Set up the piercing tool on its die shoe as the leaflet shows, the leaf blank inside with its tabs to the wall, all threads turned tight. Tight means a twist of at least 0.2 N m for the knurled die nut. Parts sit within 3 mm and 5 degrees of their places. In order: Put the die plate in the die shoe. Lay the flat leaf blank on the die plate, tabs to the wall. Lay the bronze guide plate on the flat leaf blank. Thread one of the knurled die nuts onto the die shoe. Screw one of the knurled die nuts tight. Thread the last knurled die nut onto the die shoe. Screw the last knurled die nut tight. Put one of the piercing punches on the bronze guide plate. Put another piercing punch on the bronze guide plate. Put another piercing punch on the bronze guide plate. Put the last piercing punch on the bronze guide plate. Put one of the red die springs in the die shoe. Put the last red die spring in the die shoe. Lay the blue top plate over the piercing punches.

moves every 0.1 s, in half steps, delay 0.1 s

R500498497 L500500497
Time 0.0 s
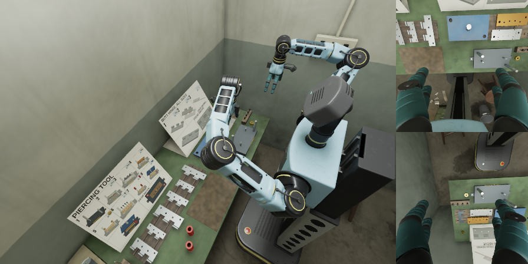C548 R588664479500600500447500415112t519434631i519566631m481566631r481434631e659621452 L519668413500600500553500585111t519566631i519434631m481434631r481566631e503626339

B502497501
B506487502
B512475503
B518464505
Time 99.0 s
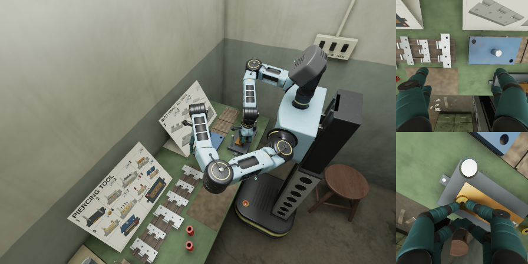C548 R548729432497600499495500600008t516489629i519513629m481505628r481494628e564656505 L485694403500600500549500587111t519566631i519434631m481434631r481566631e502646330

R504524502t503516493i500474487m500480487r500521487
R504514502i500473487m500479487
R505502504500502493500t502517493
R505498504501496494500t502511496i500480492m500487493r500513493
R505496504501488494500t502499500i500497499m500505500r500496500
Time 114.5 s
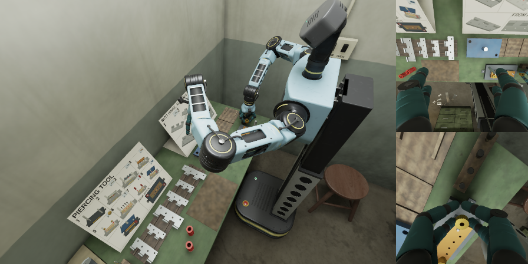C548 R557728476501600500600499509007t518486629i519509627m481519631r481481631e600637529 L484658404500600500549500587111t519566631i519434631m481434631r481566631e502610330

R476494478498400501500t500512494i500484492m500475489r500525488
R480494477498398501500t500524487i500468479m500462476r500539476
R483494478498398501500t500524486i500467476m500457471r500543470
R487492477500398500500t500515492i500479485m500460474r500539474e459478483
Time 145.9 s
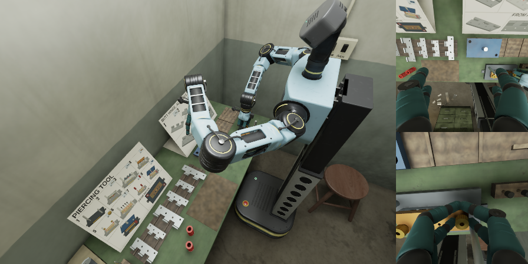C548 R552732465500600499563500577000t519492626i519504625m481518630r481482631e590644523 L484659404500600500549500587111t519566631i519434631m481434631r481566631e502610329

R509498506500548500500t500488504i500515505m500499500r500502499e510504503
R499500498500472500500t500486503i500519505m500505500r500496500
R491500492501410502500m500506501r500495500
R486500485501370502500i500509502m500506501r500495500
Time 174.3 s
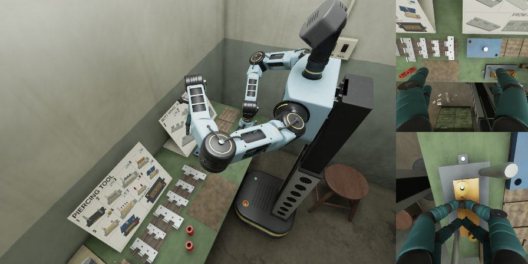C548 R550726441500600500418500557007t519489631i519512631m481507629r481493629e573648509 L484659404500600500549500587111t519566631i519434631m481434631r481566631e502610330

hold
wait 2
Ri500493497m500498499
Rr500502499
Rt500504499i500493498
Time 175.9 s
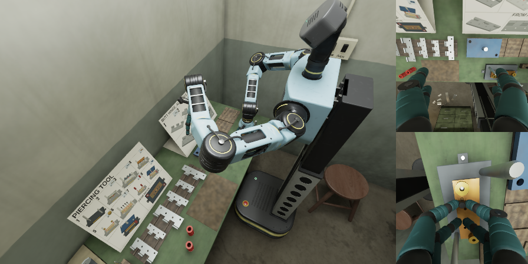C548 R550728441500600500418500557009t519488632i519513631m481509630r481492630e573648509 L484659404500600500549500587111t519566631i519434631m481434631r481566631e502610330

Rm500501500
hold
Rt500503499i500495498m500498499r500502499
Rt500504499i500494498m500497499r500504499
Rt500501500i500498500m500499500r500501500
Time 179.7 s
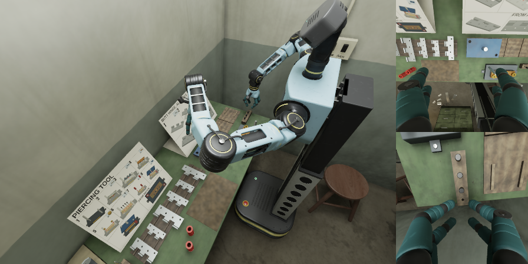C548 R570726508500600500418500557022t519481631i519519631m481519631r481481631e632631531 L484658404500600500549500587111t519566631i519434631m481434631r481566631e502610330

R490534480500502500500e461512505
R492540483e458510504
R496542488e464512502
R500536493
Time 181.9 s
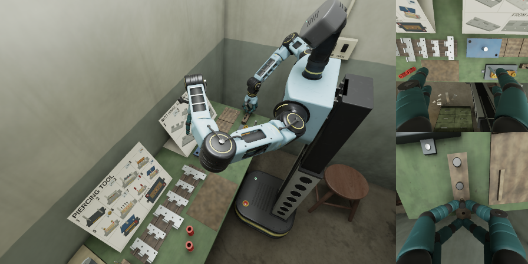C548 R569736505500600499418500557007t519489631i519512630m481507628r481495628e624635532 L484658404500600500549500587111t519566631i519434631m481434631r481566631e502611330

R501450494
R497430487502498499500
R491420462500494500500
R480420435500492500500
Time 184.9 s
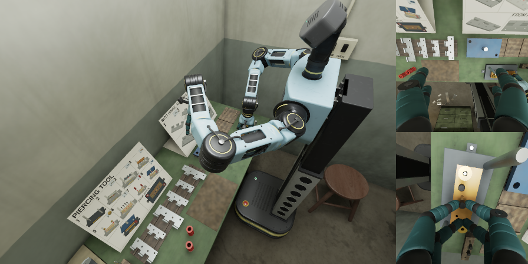C548 R551725448500600500406500534007t519489631i519512631m481507628r481495628e577644515 L484659404500600500549500587111t519566631i519434631m481434631r481566631e502611330

hold
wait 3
R503504500
R503508500
R503512500500498500500
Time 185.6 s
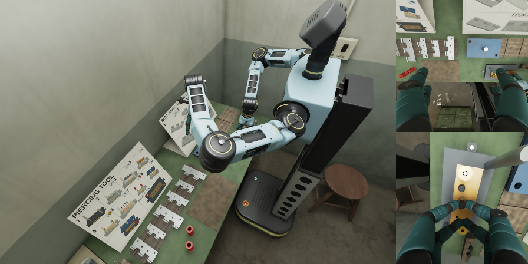C548 R551726448500600500406500534007t519489631i519512631m481507628r481495628e577644514 L484659404500600500549500587111t519566631i519434631m481434631r481566631e502611330

R502512499
R502510499
hold
hold
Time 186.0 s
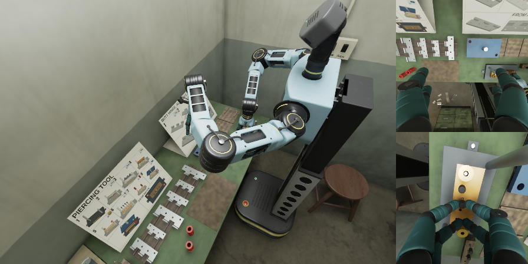C548 R551728448500600500406500533007t519489631i519512631m481507628r481495628e577645514 L484659404500600500549500587111t519566631i519434631m481434631r481566631e502611330

hold
Rt500505498i500490496m500496498r500503498
Rt500502500i500497499m500499500r500501500
Rt500499500i500501500m500501500r500499500
Rt500497500i500503500m500503500r500497500
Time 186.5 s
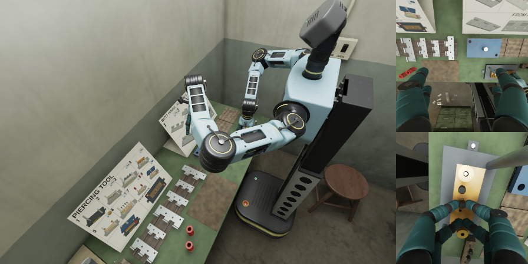C548 R551728448500600500406500533008t519489631i519512631m481507628r481494628e577646514 L484659404500600500549500587111t519566631i519434631m481434631r481566631e502611330

Rt500496500i500504500m500503500r500496500
Rt500497500
Rt500498500i500501500m500503501r500495501
Rt500498500m500504502r500494502
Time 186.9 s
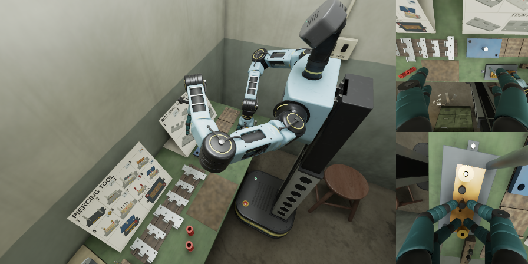C548 R551728448500600500406500533015t519485631i519516631m481510629r481491628e577645514 L484659404500600500549500587111t519566631i519434631m481434631r481566631e502611330

R503496500i500501500m500505502r500494502
R503488500
R502476503m500503501r500497501
R504460509500502500500
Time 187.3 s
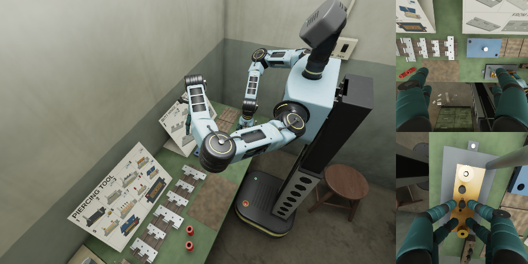C548 R551728448500600500406500533018t519483631i519517631m481515630r481485630e577645514 L484659404500600500549500587111t519566631i519434631m481434631r481566631e502611330

R510448523500506500500t500498500i500502500m500504500r500496500
R520452553500514500500r500497500
R529464584500520500500m500503500
R537482608502526499500
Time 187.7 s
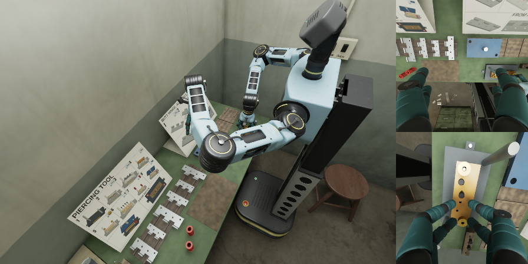C548 R552720451500600500407500536020t519482631i519518631m481518631r481482631e580641518 L484659404500600500549500587111t519566631i519434631m481434631r481566631e502611330

R541496620502528499500
R543504626502530499500
R543510626502530499500
R542512627502530499500
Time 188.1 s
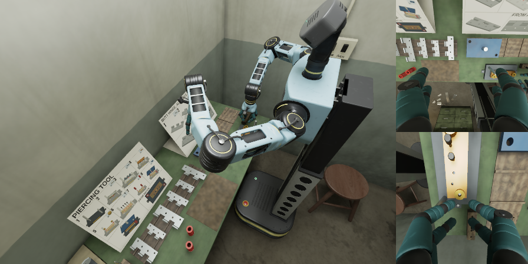C548 R558719470500600500413500550022t519481631i519519631m481519631r481481631e599636528 L484659404500600500549500587111t519566631i519434631m481434631r481566631e502611330

R542516624502530499500
R539520614501528502500
R535524599501524502500
R525524572503518500500
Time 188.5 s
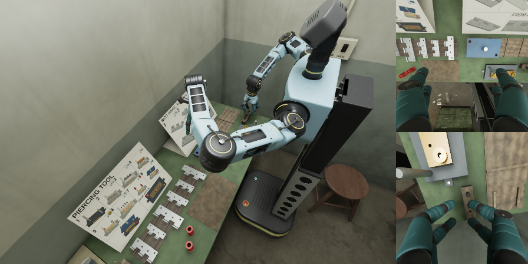C548 R564721490500600499423500564022t519481631i519519631m481519631r481481631e619633532 L484658404500600500549500587111t519566631i519434631m481434631r481566631e502611330

R517522545502510499500
R509516521
hold
hold
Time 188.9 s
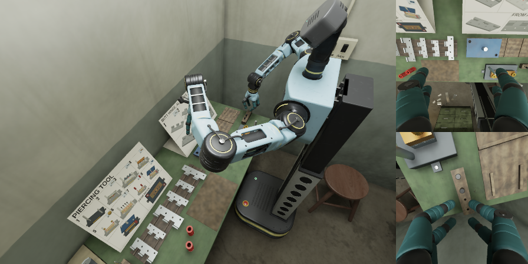C548 R568725500500600500428500570022t519481631i519519631m481519631r481481631e627633532 L484658404500600500549500587111t519566631i519434631m481434631r481566631e502611330

hold
hold
R499506496e487496503
R494512492500502500500
R489524489
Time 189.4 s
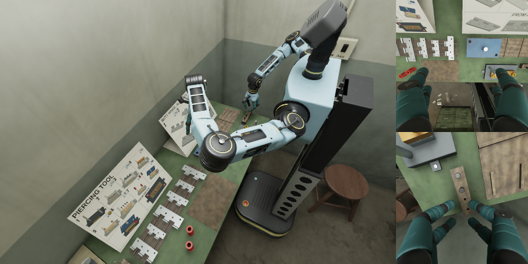C548 R568726500500600500428500570022t519481631i519519631m481519631r481481631e626633532 L484658404500600500549500587111t519566631i519434631m481434631r481566631e502611330

R488534484
R490542487
R496542491
R499538496
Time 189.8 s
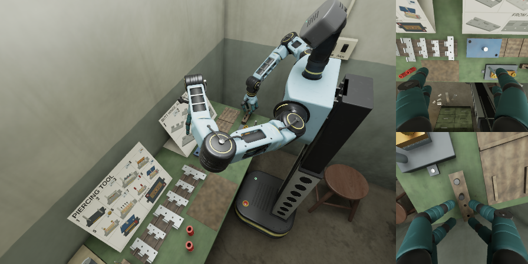C548 R566731498501600500429500571022t519481631i519519631m481519631r481481631e620634532 L484659404500600500549500587111t519566631i519434631m481434631r481566631e502611330

R502528499
R502518499
hold
R502502499
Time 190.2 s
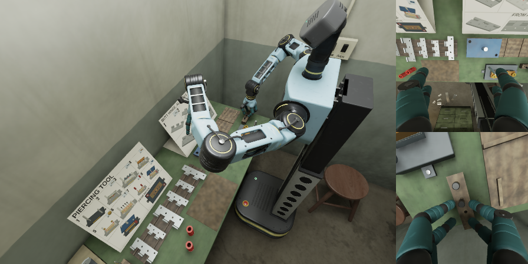C548 R565736498501600500429500571022t519481631i519519631m481519631r481481631e618637531 L484658404500600500549500587111t519566631i519434631m481434631r481566631e502611330

hold
hold
Rt500505500i500495500m500496500r500504500
hold
Rt500505500m500496500
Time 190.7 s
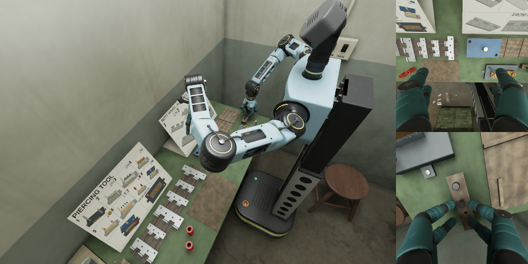C548 R565737498500600500429500571018t519483631i519517631m481518631r481483631e618637531 L484659404500600500549500587111t519566631i519434631m481434631r481566631e502611330

Rt500504500i500495500m500496500r500504500
Rt500501500i500499500m500499500r500500501
Rt500504498i500494498m500495498r500505498
Rt500507497i500490496m500490496r500510496
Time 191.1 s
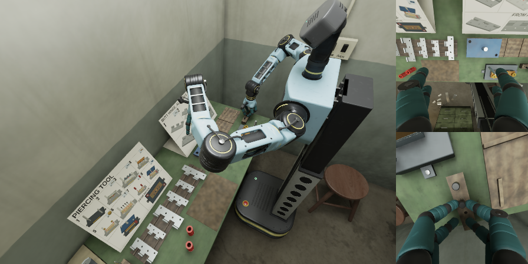C548 R565737498500600500429500571010t519487631i519514631m481514631r481486631e618637531 L484659404500600500549500587111t519566631i519434631m481434631r481566631e502611330

Rt500508497i500487495m500488495r500512495
R502494499
R502482499t500507497
R501462494501502502500
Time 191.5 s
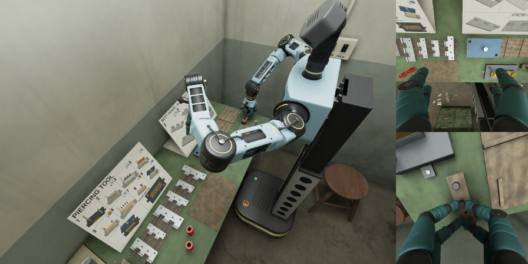C548 R565736498500600500429500571007t519489630i519512630m481506628r481494628e618637531 L484659404500600500549500587111t519566631i519434631m481434631r481566631e502611330

R500442487501504502500
R496428465500510500500
R490424434500518500500
R484430407500524500500
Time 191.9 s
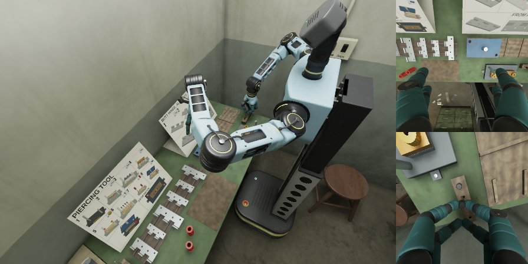C548 R565727495500600500432499573007t519489630i519512630m481506628r481494628e620634532 L485658404500600500549500587111t519566631i519434631m481434631r481566631e502611330

R481440386500530500500e421500495
R479448377500532500500
R478456373500534500500
R480468372500534500500
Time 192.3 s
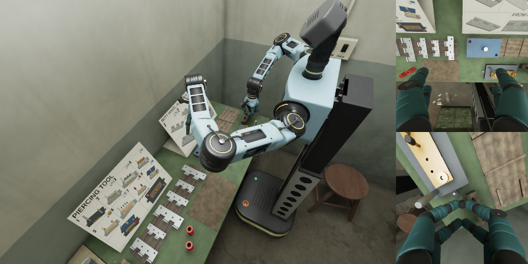C548 R561717477499600501445499583007t519489630i519512630m481506628r481494628e610634531 L484659404500600500549500587111t519566631i519434631m481434631r481566631e502611330

R480484372498534501500
R483508385498530501500
R486538410498524501500
R492552440498516501500
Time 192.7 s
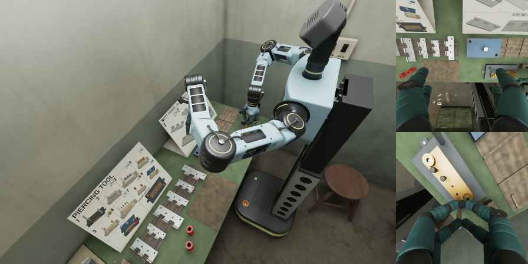C548 R558715457500600501461499592007t519489630i519512630m481506628r481494628e590640524 L484659404500600500549500587111t519566631i519434631m481434631r481566631e502611330

R498552471
R501538489
hold
hold
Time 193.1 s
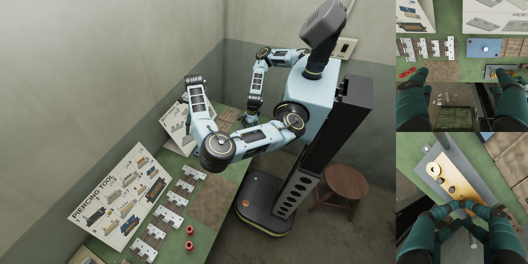C548 R557723451500600501466499594007t519489630i519512630m481506628r481494628e584646519 L484659404500600500549500587111t519566631i519434631m481434631r481566631e502611330

hold
hold
R501500502499500498500
R502502503
R502504503
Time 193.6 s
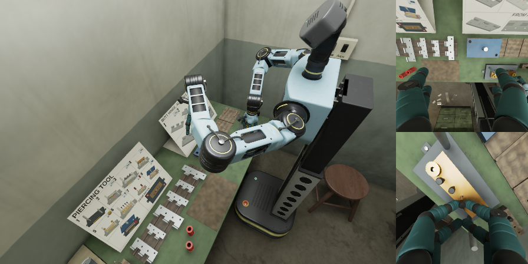C548 R557724451500600500466500594007t519489630i519512630m481506628r481494628e584647519 L484659404500600500549500587111t519566631i519434631m481434631r481566631e502611330

R503508500
R503510500
R503512500
hold
